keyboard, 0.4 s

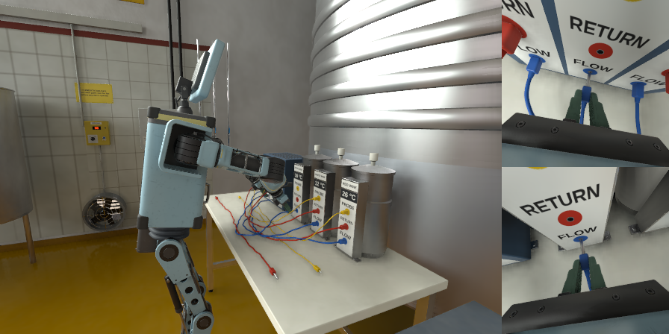R 216 478 1267, 53 82 20, 35 0 -94, 15. L 102 478 1564, 52 82 21, 38 0 -93, 15. Base. Camera 546, 0 18 98, 100 -1 0

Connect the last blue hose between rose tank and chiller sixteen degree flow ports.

R> d11 w4 x15 L> d11 w4 x15
